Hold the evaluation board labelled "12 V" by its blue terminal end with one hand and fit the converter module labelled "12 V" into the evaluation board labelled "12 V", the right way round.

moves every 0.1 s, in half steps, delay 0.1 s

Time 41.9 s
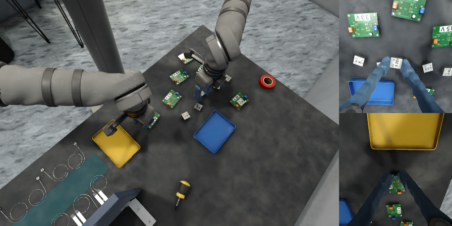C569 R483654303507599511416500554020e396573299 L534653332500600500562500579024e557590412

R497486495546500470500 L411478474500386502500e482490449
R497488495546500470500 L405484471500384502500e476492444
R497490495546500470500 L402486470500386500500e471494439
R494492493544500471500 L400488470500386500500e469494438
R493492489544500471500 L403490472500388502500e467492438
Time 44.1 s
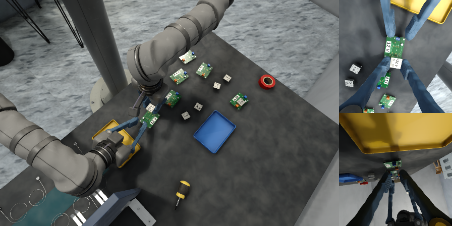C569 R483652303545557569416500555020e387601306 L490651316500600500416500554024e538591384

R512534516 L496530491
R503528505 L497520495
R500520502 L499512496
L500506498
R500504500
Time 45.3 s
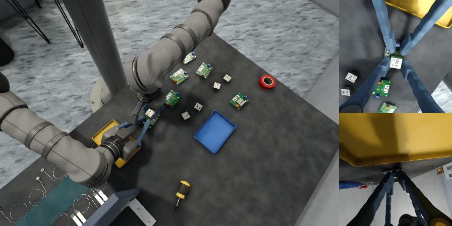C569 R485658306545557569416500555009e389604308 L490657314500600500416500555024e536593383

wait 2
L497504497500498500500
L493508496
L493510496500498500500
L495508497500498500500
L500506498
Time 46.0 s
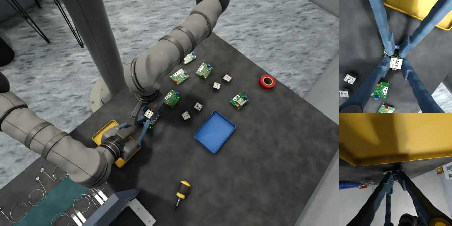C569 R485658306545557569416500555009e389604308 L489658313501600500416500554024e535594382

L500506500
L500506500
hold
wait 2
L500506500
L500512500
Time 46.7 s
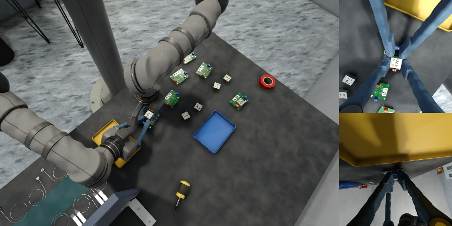C569 R485658306545557569416499555009e389604308 L489659313500600500415500553024e535595383

L500516500502500500500
L500520500
L500524502
L500524502
hold
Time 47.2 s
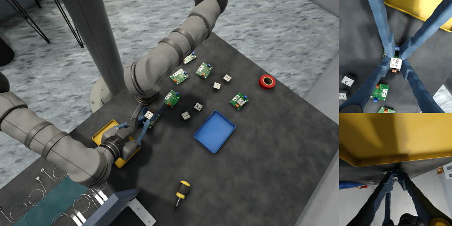C569 R485658306545557569416500555009e389604308 L489660313501600501415500553024e534596382

hold
L500512502
L500504502
L500500500
L500496500
hold
L500496500
hold
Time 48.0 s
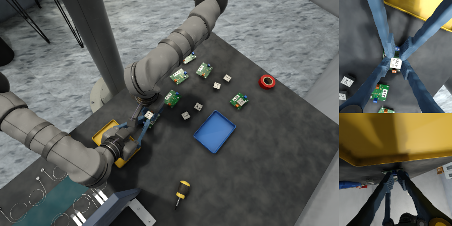C569 R485657306545557569416499555009e389604308 L489660313501600501415500553024e534595382

hold
L500500500
R500502500498500500510 L500502500500500500513
hold
hold
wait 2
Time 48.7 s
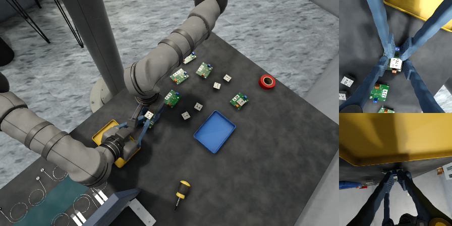C569 R485658306544558568416500555019e389604308 L489660313501600501415500553037e534595382

hold
R500498498 L500498500
R500488498 L500488500
R499474496 L500472502
R496452493 L503450505
R493436487 L507434511
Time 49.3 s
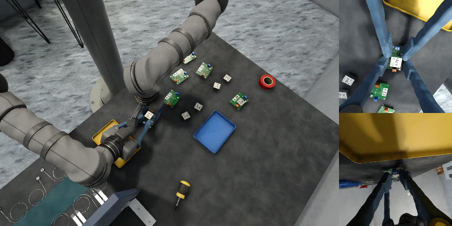C569 R485655306545558568416500555019e387602307 L489657314501600501415500553037e535593382

R487426479 L512422518
R481428472500500500540 L514420523500500500540
R478434466502500500540 L517426527500500500540
R477446464502500500540 L517436527500500500540
R480460470502500500540 L516454523502500501540
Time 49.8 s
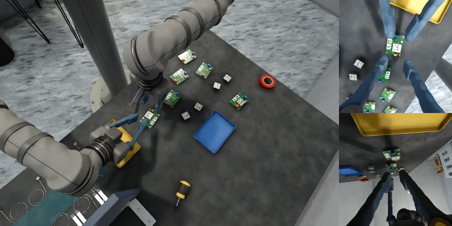C569 R481640300545558568417500555019e383595303 L492641318501600500415501553037e542584384

R487474480500500500540 L510470516502502501540
R494488491500500500540 L506486509502500500540
R497496497500500500540 L500494502500500500540
R500500498500500500540 L500498500500500500540
R500500500500500500533 L500500500500500500540
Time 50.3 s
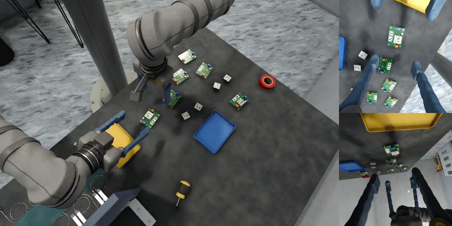C569 R479635297545558568417500555104e382593302 L493635321501600501415500553082e544581386

L500500500500500500531
hold
hold
hold
hold
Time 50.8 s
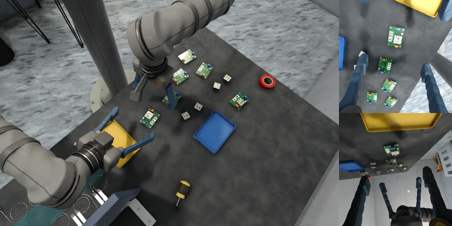C569 R479635297545558568417500555124e382593302 L493635321501600501415500553124e544581386

hold
hold
hold
hold
hold
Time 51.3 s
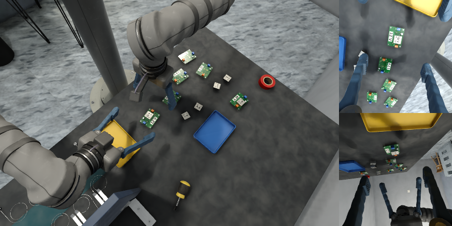C569 R479635297545558568417500555124e382593302 L493635321501600501415500553124e544581386

hold
hold
hold
hold
hold
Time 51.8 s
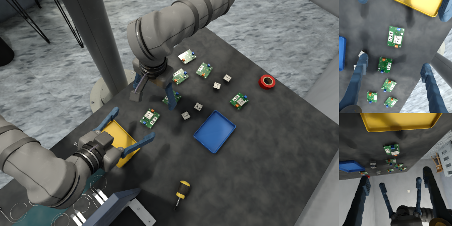C569 R479635297545558568417500555124e382593302 L493635321501600501415500553124e544581386

done
